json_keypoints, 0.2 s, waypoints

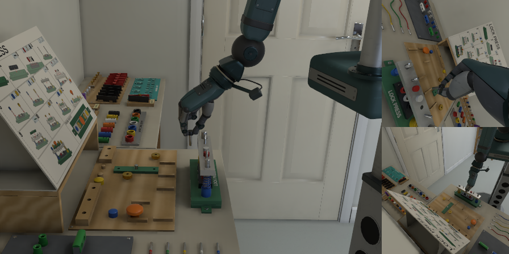R 183 468 152, 30 5 -95, -13 99 1, 2, tips 15 35 124, 16 60 125, 7 45 63. Base. Camera -768 759 558, 89 -27 -37, -28 -96 3
{"arm": {"points": [146.5, 462.6, 265.9, 184.1, 457.2, 151.5, 181.2, 479.1, 151.7], "thumb": [14.9, 35.3, 124.3], "index": [15.6, 59.7, 125.4], "middle": [6.9, 44.9, 63.0]}, "base": [0.0, 0.0, 0.000]}

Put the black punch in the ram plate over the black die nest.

{"arm": {"points": [162.5, 427.4, 260.8, 199.6, 420.0, 146.5, 198.1, 440.0, 146.5], "thumb": [15.8, 48.1, 119.9], "index": [17.5, 47.6, 120.5], "middle": [6.9, 45.0, 63.1]}, "base": [-0.1, 0.0, 0.000]}
